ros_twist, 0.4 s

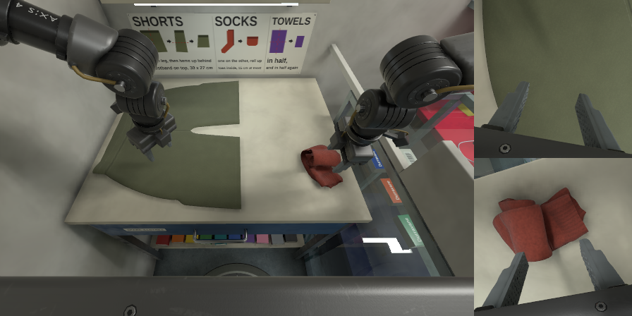R 448 -275 248, 17 -1 -99, -99 0 -17, 61. L 478 226 245, 12 17 -98, 81 -59 0, 56. Base. Head 0 54. Camera 122 0 703, 58 0 -81, 0 -100 0

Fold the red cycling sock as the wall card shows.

right_twist: {linear: {x: -0.007, y: -0.027, z: -0.045}, angular: {x: -0.04, y: 0.26, z: 0.43}}
right_gripper: {position: 0.036}
left_twist: {linear: {x: 0.000, y: 0.000, z: 0.000}, angular: {x: 0.00, y: 0.00, z: 0.00}}
left_gripper: {position: 0.056}
cmd_vel: {linear: {x: 0.000, y: 0.000}, angular: {z: 0.000}}
head: {pan: 0.00, tilt: 0.00}
